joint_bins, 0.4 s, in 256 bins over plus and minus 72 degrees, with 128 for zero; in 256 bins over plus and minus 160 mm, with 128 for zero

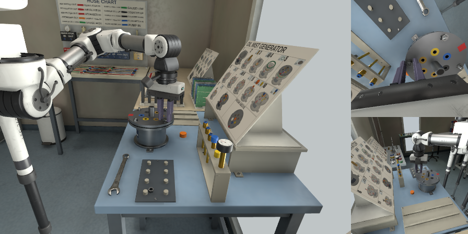R joints -67 109 78 122 68 90 -108, 626 13 970, 0 0 -100, -78 63 0, 20. Torso joints 575. Camera 485 -579 1237, 26 88 -40, 96 -26 5

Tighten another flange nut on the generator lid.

129 127 128 128 128 129 82 0 128
